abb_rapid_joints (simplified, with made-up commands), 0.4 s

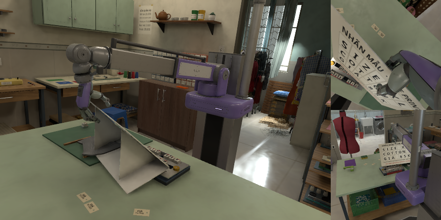R joints 11 96 310 1 -108 -4, 749 -119 252, -74 12 -66, 66 -6 -75, 58, tips 14 11 121, 21 84 123, 4 84 123, -12 85 119, -28 86 105. Torso joints 668. Base. Camera 1302 559 518, -79 -55 -27, -59 81 8
MoveAbsJ [11.2,95.8,310.1,1.4,-107.8,-3.6], v10, fine, tool0;
g_MoveTo 58.5;
Set_thumb [14.5,11.0,121.4];
Set_index [21.0,84.5,122.9];
Set_middle [3.5,84.4,122.6];
Set_ring [-12.5,84.8,119.2];
Set_little [-27.8,85.9,105.3];
Set_torso [667.8];
Set_base [0.0,0.0,0.0];

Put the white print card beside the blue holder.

MoveAbsJ [11.1,98.0,312.1,0.7,-104.0,-4.2], v80, fine, tool0;
g_MoveTo 59.9;
Set_thumb [14.6,10.1,121.4];
Set_index [20.9,85.4,122.8];
Set_middle [3.6,85.1,122.7];
Set_ring [-12.4,85.5,119.1];
Set_little [-27.6,85.9,105.6];
Set_base [0.1,0.0,0.0];
